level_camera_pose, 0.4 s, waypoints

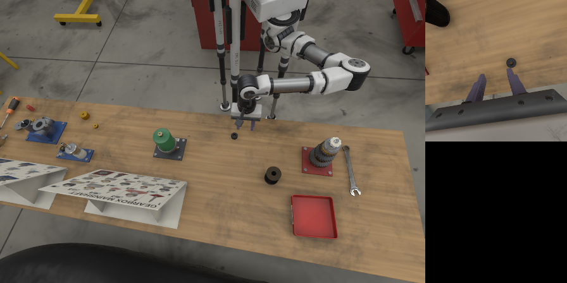R 54 808 436, -1 99 -13, -99 1 15, 46. Base. Camera 1715, -9 90 42, 99 10 0
R514702359499599487401501515046 B500500500

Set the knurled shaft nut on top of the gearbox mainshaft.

R502718358500600500402500520046
